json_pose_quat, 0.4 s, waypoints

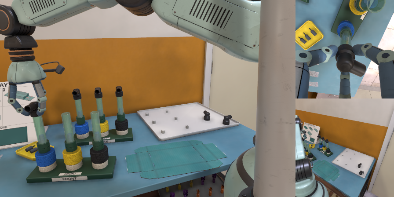R 479 465 227, 1 -2 -100, -84 55 -2, 28, tips 0 -22 146, 20 12 146, -18 11 146. Base. Camera -154 449 406, 82 -50 -28, -53 -85 -3
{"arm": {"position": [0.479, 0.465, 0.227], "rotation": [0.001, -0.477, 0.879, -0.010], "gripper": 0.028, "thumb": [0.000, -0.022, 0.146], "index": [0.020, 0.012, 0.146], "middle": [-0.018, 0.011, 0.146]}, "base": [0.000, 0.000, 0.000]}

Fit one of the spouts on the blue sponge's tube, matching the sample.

{"arm": {"position": [0.479, 0.465, 0.224], "rotation": [0.002, -0.502, 0.865, -0.010], "gripper": 0.013, "thumb": [0.000, -0.013, 0.142], "index": [0.009, 0.005, 0.141], "middle": [-0.008, 0.005, 0.142]}}
